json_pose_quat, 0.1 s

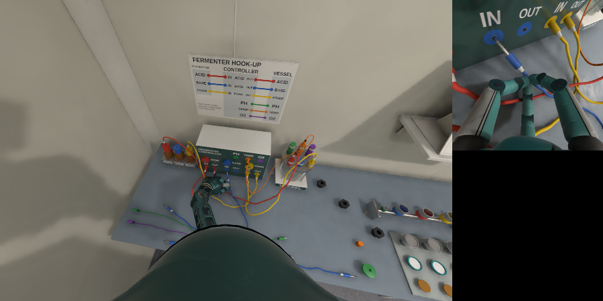R 524 -11 31, 35 -64 -68, -90 -43 -6, 0, tips 0 -5 150, 9 5 152, -5 3 152. Base. Camera 105 -1 875, 61 -1 -79, -1 -100 0
{"arm": {"position": [0.524, -0.011, 0.031], "rotation": [0.191, 0.769, -0.497, 0.353], "gripper": 0.000, "thumb": [0.000, -0.005, 0.150], "index": [0.009, 0.005, 0.152], "middle": [-0.005, 0.003, 0.152]}, "base": [0.000, 0.000, 0.000]}

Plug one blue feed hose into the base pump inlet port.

{"arm": {"position": [0.528, -0.013, 0.027], "rotation": [0.190, 0.769, -0.498, 0.353], "gripper": 0.020, "thumb": [0.000, 0.011, 0.139], "index": [-0.018, -0.010, 0.132], "middle": [0.020, -0.012, 0.131]}}
